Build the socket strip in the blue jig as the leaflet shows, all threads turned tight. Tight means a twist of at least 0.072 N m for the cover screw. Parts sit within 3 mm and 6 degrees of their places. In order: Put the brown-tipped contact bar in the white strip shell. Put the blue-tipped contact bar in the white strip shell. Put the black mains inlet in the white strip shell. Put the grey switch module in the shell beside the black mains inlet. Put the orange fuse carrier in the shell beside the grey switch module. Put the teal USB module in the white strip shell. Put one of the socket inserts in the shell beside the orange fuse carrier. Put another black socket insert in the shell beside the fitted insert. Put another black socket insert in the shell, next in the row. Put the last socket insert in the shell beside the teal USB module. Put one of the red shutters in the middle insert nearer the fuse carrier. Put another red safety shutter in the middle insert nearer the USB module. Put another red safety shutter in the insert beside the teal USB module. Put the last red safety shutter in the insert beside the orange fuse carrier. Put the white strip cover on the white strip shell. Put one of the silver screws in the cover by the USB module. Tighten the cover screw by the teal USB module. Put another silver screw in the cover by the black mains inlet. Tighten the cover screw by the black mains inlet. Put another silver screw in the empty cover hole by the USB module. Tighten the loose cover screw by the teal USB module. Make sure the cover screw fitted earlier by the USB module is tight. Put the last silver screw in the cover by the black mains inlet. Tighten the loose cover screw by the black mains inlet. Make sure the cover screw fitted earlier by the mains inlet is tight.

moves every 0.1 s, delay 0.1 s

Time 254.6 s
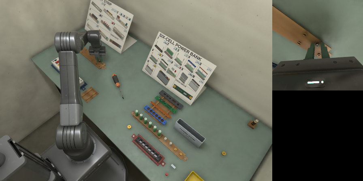C557 R436781490499600500600501497018e424667416

hold
hold
hold
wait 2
R500487499
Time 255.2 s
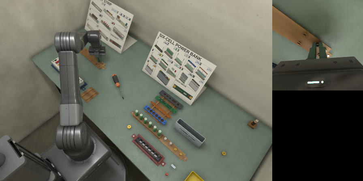C557 R436781490499600501600501497008e424667416

R500477498500497500500
R496474491500484500500
R492479484500469499500
R489483479500462499500
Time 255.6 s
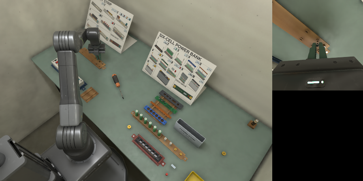C557 R436774489499600501600501507008e424662413

R488487476500461500500
R487490474500461500500
R486492474500460500500
R486493474500460500500
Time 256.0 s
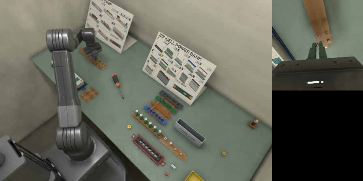C557 R431769479499600501580500560008e421654405

R486494473500461500500
R487494473500461500500
R487495473500461500500
R486495473500461500500
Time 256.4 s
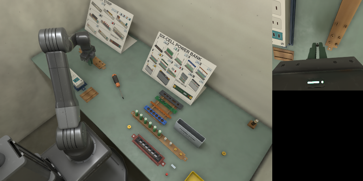C557 R425766468499600501534500594008e419647398

R486496473500461500500
R486496474500460500500
R486497474500460500500
R487497473500461500500
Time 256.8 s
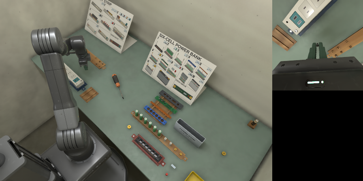C557 R419765457499600500476500597008e416641391

R487498473500461500500
R487499473500461500500
R486500473500460500500
R486501473500460500500
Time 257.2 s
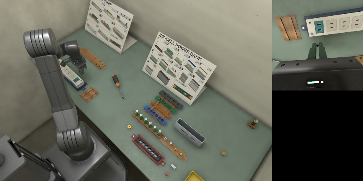C557 R413764446499600500427500568008e413637384

R487502474500461500500
R488505477500464500500
R491508481500468500500
R495509489500481500500
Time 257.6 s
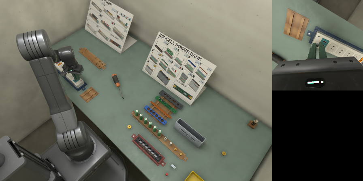C557 R407766436500600500402500517008e410634379

R498509496500493500500
hold
R501501499
hold
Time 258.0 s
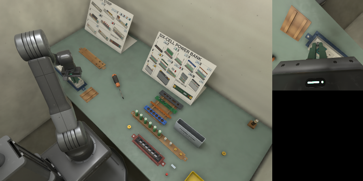C557 R405769433500600500400500500008e408635380

hold
R499504500
R499507500501501501500
R499508500
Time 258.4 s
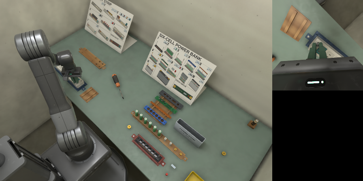C557 R405770433500600500400500500008e408635380

R500507499
R500507500
R501508500
R501508499
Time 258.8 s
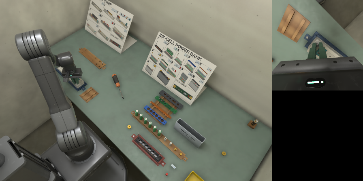C557 R405772434499600501400499501008e407636382

hold
hold
hold
R501501498500523500500
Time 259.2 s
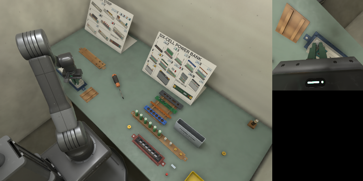C557 R405774434499600501400499501008e407637383

R501501498499545500500
R500501498499555500500
R499501499500556501500
R499501499500556501500
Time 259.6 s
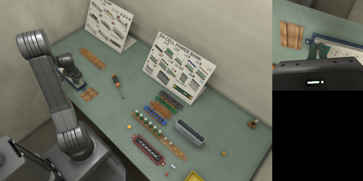C557 R406774434500600501409500541008e407637383

R499501499500556501500
R499502499500556501500
R499502499500556501500
R499502500500556501500
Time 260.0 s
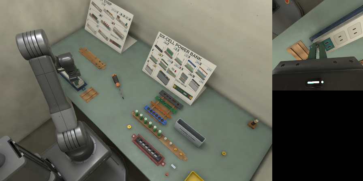C557 R405774433500600500477499597008e407637383

R499502500500556501500
R499502500500556501500
R499502500500556501500
R499502500500556500500
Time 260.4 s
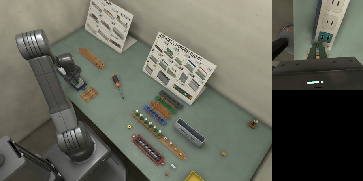C557 R405774433500600500546500589008e407637383

R500502500500556500500
R500502500501556501500
R500502500501556501500
R500502500500556501500
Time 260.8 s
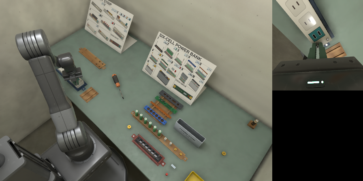C557 R405774433500600500599500517008e407637383

R500502500500556501500
R500502500500556500500
R500502500500556500500
R500502500500556501500
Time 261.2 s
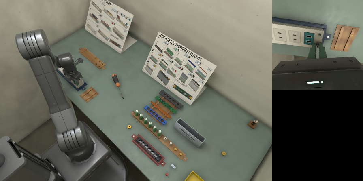C557 R405774433500600500580500440008e407638383

R501502500501556501500
R501502500500555500500
R500502499500555500500
R500502499500555501500
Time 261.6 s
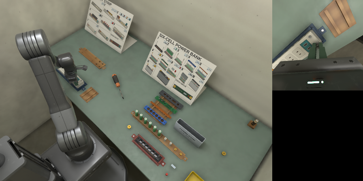C557 R405774434500600501520501402008e407638383

R501502500500556501510
R501502500500556500505
R501502499500552500500
R501502499501533500500
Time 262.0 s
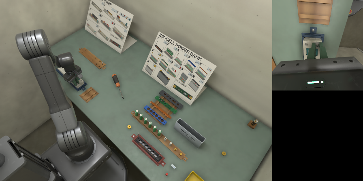C557 R405774434500600500434500425018e407638383

hold
hold
hold
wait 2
R500502499500476500500
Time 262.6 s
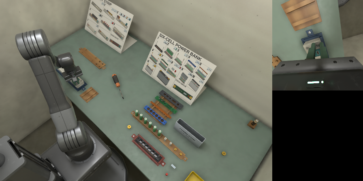C557 R405774434500600501415500447013e407637383

R500502499500453500500
R501502498500443500500
R502502499500442500500
R502502499500442499500
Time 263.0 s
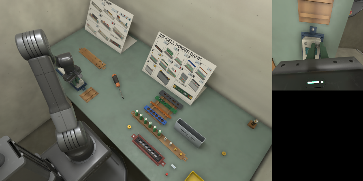C557 R405774433499600500454500411013e407637383

R502501500501442499500
R501501500501443500500
R501501500500443500500
R502501500500443500500
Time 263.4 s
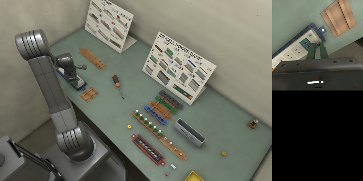C557 R405774433500600501536501407013e407637383

R502501500501443500500
R501501500501443500500
R500501500501443499500
R500501500500443500500
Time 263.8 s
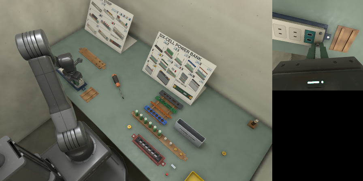C557 R405774433499600500593501464013e407637383

R500501500500443500500
R500501500501443500500
R500501500501443500500
R500501499500443500500
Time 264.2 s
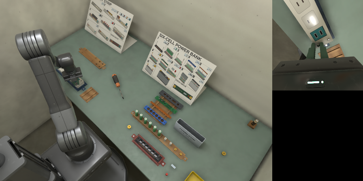C557 R405774433500600500593500536013e407637383

R500501499500443500500
R501501499500443500500
R501501499501443500500
R501501499501443500500
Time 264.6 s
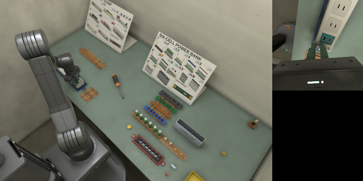C557 R405774433500600500526500597013e407637383

R501501500500443500500
R501501500500443499500
R501501500501443500486
R501501500501443500500
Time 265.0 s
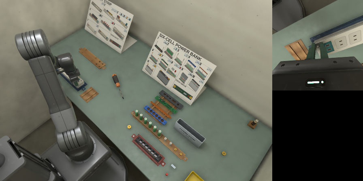C557 R405774433500600500455500589013e407637383

R501501500501447500500
R501501500500466500500
R500501501501491500500
R499501501501521500500
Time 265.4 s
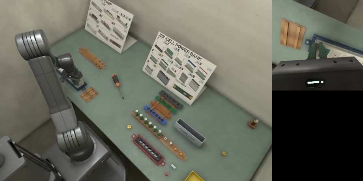C557 R405774432500600500404500529008e407637383

R499501501500544501500
R500501501500555501500
R501501501500558500500
R501501500500558500500
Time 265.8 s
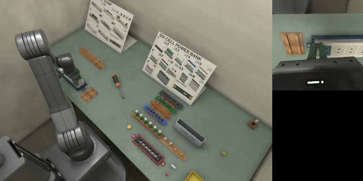C557 R405774433500600500430500572008e407637383

R501501499500558500500
R502501499500559500500
R501501498500559501500
R501501498500559501500
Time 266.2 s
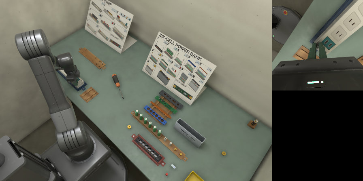C557 R405774433500600500506500600008e407637383

R501501497500558500500
R501501497499558500500
R501501496499558501500
R501501496499559501500
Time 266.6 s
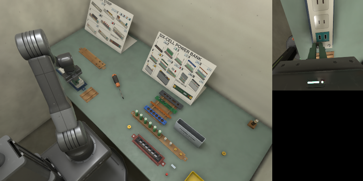C557 R405774434500600501578499562008e407637383

R500501496499559501500
R499501495499558501500
R499501495499558501500
R498502496499559502500
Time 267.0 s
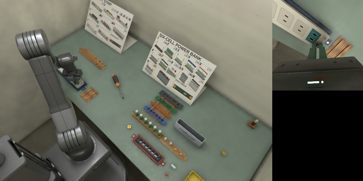C557 R405774434500600502600500493008e407637383

R498502496499559502500
R497502497499558502500
R497502497499558502500
R497502498500559502500
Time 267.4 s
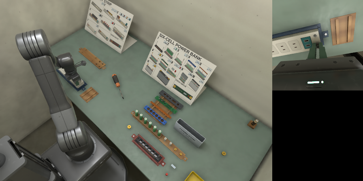C557 R406774433501600501554500416008e407637383

R497502499500559501500
R497502499500558501500
R497501499500558501510
R497501499500558501505
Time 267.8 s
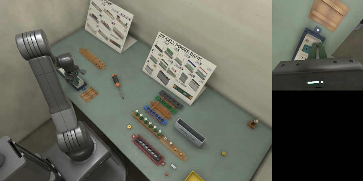C557 R406774433501600500473501404008e407637383

R497501499500554501500
R498501499500535501500
R500501499500514501500
R500501500
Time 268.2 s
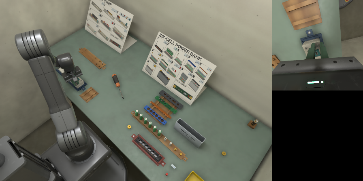C557 R405774433500600500417500444014e407637383

hold
hold
hold
R500501500501477500500
R500501500501454500500
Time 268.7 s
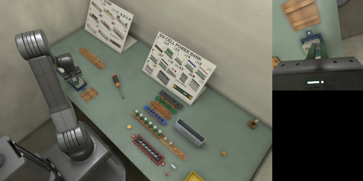C557 R405774433500600500416500446013e407637383

R501501499500444500500
R502501499500443500500
R501501499500443500500
R501501499500443500500
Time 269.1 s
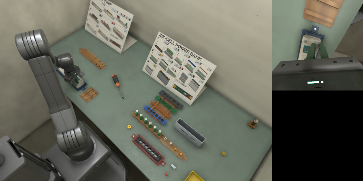C557 R405774433500600500474500403013e407637383

R501501500500443500500
R502501500501443500500
R502501500501443500500
R501501500501443500500
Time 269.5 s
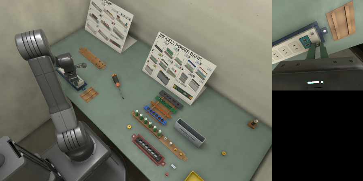C557 R405774433500600500545500411013e407637383

R501501501501443499500
R501501501501443499500
R501501500500443500500
R501501500500443500500
